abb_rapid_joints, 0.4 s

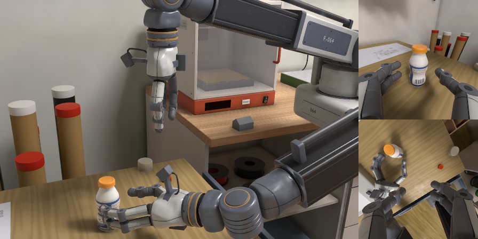R joints -15 104 228 0 -104 135, 659 -12 210, 0 0 -100, -51 -86 0, 50, tips 0 -34 146, 12 33 147, -12 33 146. L joints 5 72 158 89 -50 -14, 762 41 64, 67 -72 -21, -73 -68 0, 69, tips 0 44 146, 12 -43 147, -12 -42 146. Torso joints 665. Camera 879 678 475, -33 -88 -35, -94 35 1
T_ROB_R: MoveAbsJ [-14.7,104.4,228.0,-0.3,-104.3,135.1], vmax, fine, tool0;
T_ROB_R: g_MoveTo 50.3;
T_ROB_R: Set_thumb [0.0,-34.2,145.7];
T_ROB_R: Set_index [11.5,33.4,146.9];
T_ROB_R: Set_middle [-11.5,32.8,146.1];
T_ROB_L: MoveAbsJ [4.8,72.0,157.6,89.2,-50.2,-13.5], vmax, fine, tool0;
T_ROB_L: g_MoveTo 69.2;
T_ROB_L: Set_thumb [0.0,43.6,145.5];
T_ROB_L: Set_index [11.5,-43.0,146.9];
T_ROB_L: Set_middle [-11.5,-42.5,146.4];
Set_torso [664.8];

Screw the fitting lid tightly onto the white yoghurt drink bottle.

T_ROB_R: g_MoveTo 50.1;
T_ROB_R: Set_thumb [0.0,-34.2,145.8];
T_ROB_R: Set_index [11.5,33.3,147.0];
T_ROB_R: Set_middle [-11.5,33.0,146.1];
T_ROB_L: MoveAbsJ [8.7,72.1,128.4,88.0,-53.9,-13.5], vmax, fine, tool0;
T_ROB_L: g_MoveTo 69.5;
T_ROB_L: Set_thumb [0.0,43.9,145.5];
T_ROB_L: Set_index [11.5,-43.4,146.9];
T_ROB_L: Set_middle [-11.5,-43.0,146.4];
